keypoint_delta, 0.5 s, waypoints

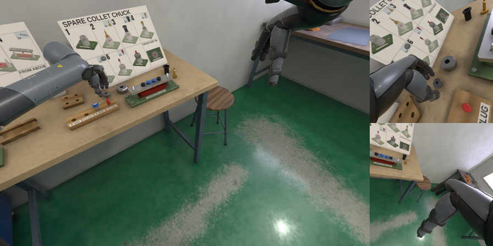R 190 184 357, 0 100 0, 7 0 100, 96, tips 17 -13 122, 29 106 123, 6 107 125, -18 107 121. L -361 411 590, 0 100 1, 4 1 -100, 42, tips 17 -18 124, 26 -76 125, 6 -76 124, -13 -40 67. Base. Camera 454, 0 73 69, 100 0 0

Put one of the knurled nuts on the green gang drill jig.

R500500501500500499500501499 L505523507501500504500500495t500501500i500500500m500500501r500500500 B500500500
